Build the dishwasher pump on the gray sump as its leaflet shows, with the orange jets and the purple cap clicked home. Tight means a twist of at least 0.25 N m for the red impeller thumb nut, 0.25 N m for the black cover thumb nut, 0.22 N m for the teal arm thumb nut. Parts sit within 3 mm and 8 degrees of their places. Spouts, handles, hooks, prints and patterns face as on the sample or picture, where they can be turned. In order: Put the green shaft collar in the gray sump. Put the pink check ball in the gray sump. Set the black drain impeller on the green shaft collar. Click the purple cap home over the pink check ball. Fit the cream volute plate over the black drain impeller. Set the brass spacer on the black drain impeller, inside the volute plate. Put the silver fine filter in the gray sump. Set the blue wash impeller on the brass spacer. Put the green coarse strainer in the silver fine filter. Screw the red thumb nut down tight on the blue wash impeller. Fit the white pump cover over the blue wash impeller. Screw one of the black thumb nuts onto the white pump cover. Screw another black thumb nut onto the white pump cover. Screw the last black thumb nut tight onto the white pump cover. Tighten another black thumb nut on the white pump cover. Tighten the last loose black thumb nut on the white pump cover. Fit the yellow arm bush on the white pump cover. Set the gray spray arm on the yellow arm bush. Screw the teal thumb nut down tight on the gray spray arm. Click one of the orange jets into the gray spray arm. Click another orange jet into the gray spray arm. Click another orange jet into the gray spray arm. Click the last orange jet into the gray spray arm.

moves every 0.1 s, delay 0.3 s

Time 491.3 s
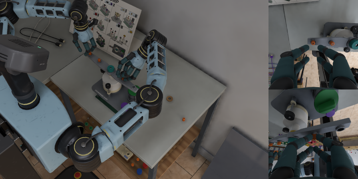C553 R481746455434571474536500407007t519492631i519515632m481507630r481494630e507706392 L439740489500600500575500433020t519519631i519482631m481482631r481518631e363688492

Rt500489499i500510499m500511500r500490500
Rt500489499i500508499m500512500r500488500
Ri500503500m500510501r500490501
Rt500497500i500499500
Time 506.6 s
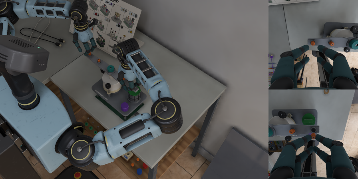C553 R489743439500600500572500431006t518489630i519512630m481505630r481496631e519690368 L439740489500600500575500433020t519519631i519482631m481482631r481518631e363688492

hold
R500501499
R501502500501500500500
R501504500
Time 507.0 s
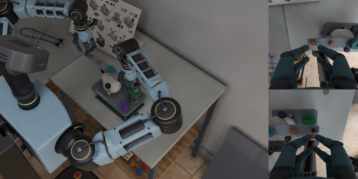C553 R490743439500600500572500431007t518489631i519512630m481506631r481495631e519690368 L439740489500600500575500433020t519519631i519482631m481482631r481518631e363688492

R502505501
R502506501502500499500
R502506502
R502506501
R502505501501500500500
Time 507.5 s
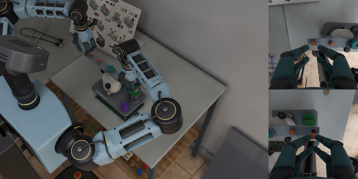C553 R490745439500600501572500431007t518489631i519512630m481506631r481495631e520690368 L439740489500600500575500433020t519519631i519482631m481482631r481518631e363688492

R502506500501500500500
R501506500
R500506499501500500500
R500505499501500501500
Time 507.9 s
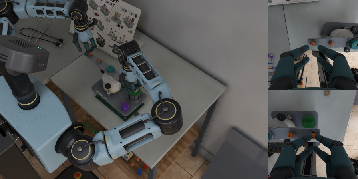C553 R491747440501600502572501431007t518489631i519512630m481506631r481495631e520691368 L439740489500600500575500433020t519519631i519482631m481482631r481518631e363688492

R500504498502500501500e501500497
R500504498502500502500
R500504498502500502500
R500505498502500502500
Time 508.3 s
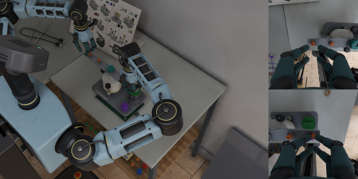C553 R491748440500600503572502431007t518489631i519512630m481506631r481495631e520692368 L439740489500600500575500433020t519519631i519482631m481482631r481518631e363688492

R500505498
R500506498t500514494i499477488m500480488r500522487
R500508499t500517492i499473485m500476484r500526483
R500510499t500520490i499470481m500472480r500530479
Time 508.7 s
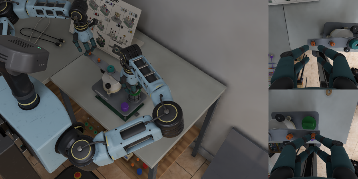C553 R491750440498600505572505431007t518489631i519511630m481506631r481495631e521692366 L439740489500600500575500433020t519519631i519482631m481482631r481518631e363688492

R501511498t500522488i499467478m500469477r500533475
R501512498t500524486i499464474m500466473r500536471
R501500499500500500500t500527483i500462472m500464469r500538467
R501499500499500501500
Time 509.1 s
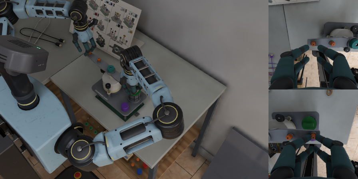C553 R491751440498600506572506431005t518489630i519511630m481505630r481496631e521693366 L439740489500600500575500433020t519519631i519482631m481482631r481518631e363688492

hold
Rm500464470
hold
hold
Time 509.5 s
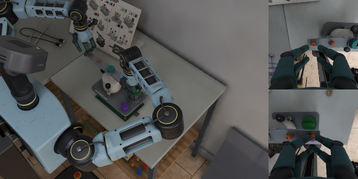C553 R491751440498600507572506431005t518489630i519511629m481505630r481496631e521693366 L439740489500600500575500433020t519519631i519482631m481482631r481518631e363688492

R498499497498500499500
R496496496496500497500t500521489i500469481m500471479r500531478
R496496496t500508497i500489495m500489494r500512494
Rt500499500i500501500m500501500r500499500
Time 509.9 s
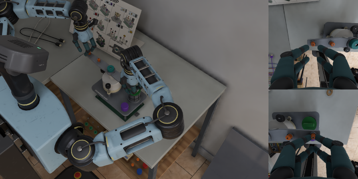C553 R491750440498600506572506431005t518489630i519511630m481505630r481496631e521693366 L439740489500600500575500433020t519519631i519482631m481482631r481518631e363688492

Rt500497500i500503500m500503500r500497500
Rt500495500i500504500m500504500r500495500
Rt500493500i500506500m500509500r500489500
Rt500494501
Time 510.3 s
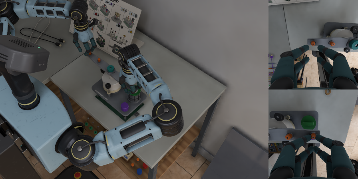C553 R490750440501600503572502431009t518488630i519513630m481507631r481494631e520692368 L439740489500600500575500433020t519519631i519482631m481482631r481518631e363688492

Rt500498501i500501501m500507501
Rt500501501i500500501r500496500
hold
Rm500501500
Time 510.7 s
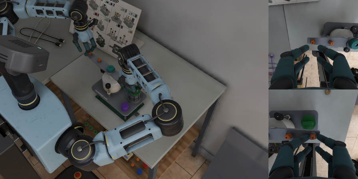C553 R490749440501600503572501431021t518481630i519519630m481515631r481485631e520692368 L439740489500600500575500433020t519519631i519482631m481482631r481518631e363688492

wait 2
R500497499499500500500t500499500m500501500
R500495499497500501500t500505500i500495500m500495500r500505500
hold
Rt500505500i500494500m500495500r500505500
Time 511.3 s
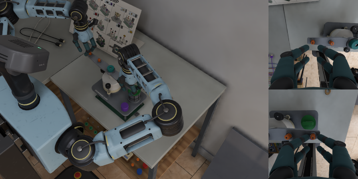C553 R490749440501600503572501431020t518482631i519518631m481518631r481482631e520692368 L439740489500600500575500433020t519519631i519482631m481482631r481518631e363688492

R499498499t500502499i500496499m500497499r500503499
Rt500506498i500492497m500492497r500508497
Ri500492497m500492497r500508497
R500499499i500494497m500495498r500505498
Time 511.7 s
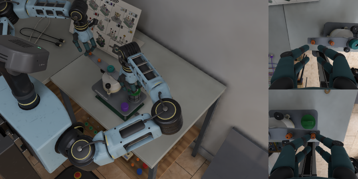C553 R490748440500600500572500431010t518487631i519513631m481513631r481487631e520691369 L439740489500600500575500433020t519519631i519482631m481482631r481518631e363688492

R501500500i500494497
hold
R501500500i500493498r500502500
Rt500503499i500495499r500501500
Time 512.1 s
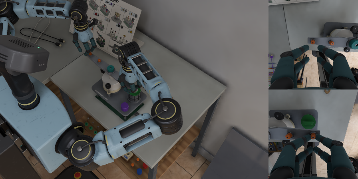C553 R490748440500600500572500431008t518488631i519512631m481507629r481493629e520691369 L439740489500600500575500433020t519519631i519482631m481482631r481518631e363688492

Rt500501500i500498500
Rt500499500i500501500m500501500r500499500
Rt500497500i500503499m500503500r500496500
Rt500495500i500505499m500505500r500494500
hold
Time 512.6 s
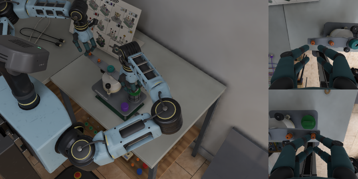C553 R491748440500600500572500431010t518487631i519513631m481508629r481493629e520691369 L439740489500600500575500433020t519519631i519482631m481482631r481518631e363688492

Ri500502500m500506501r500495501
Ri500501501m500506502r500495502
Rr500495502
Rm500504501
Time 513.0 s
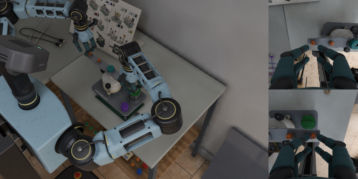C553 R491748440500600500572500431018t518483631i519517630m481512629r481488629e520691369 L439740489500600500575500433020t519519631i519482631m481482631r481518631e363688492

hold
hold
R500491499t500488500i500511500m500512500r500488500 L499489499t500512500i500487500m500488500r500512500
R501482498t500485500i500515500m500515500r500484500 L497480502t500514500i500485500m500485500r500515500
R508470495 L491473513t500512500
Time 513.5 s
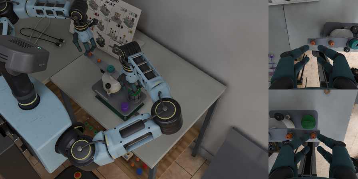C553 R491748440500600500572500431020t518482631i519518631m481518631r481483631e520691369 L439740489500600500575500433020t519519631i519482631m481482631r481518631e363688492

R516464491m500507500 L485474525
R523462488 L483479528
R526464487r500499500 L485486525m500499500
R523471488 L491492516
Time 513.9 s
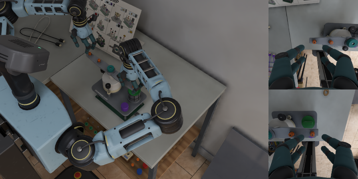C553 R493741439500600500572500431048t518468631i519532631m481532631r481468631e520689367 L437733492500600500575500433048t519532631i519468631m481468631r481532631e361687491

R518478490 L495496508
hold
hold
R501498498
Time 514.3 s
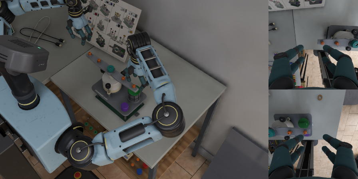C553 R500731436499600500572501431049t518467631i519533631m481533631r481467631e520686362 L434730499500600499575499433050t519533631i519467631m481467631r481533631e359687491

hold
R500499499
hold
L500499498
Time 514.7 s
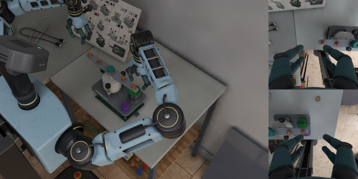C553 R501730435500600500572500431049t518467631i519533631m481533631r481467631e520686361 L434730499500600500575500433050t519533631i519467631m481467631r481533631e359687491

hold
hold
hold
hold
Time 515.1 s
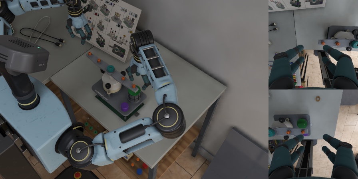C553 R502729435500600500572500431049t518467631i519533631m481533631r481467631e520686362 L434730499500600500575500433050t519533631i519467631m481467631r481533631e359687491

hold
hold
hold
hold
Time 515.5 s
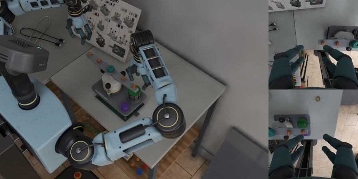C553 R502729435500600500572500431049t518467631i519533631m481533631r481467631e520686362 L434729499500600500575500433050t519533631i519467631m481467631r481533631e359687491

done
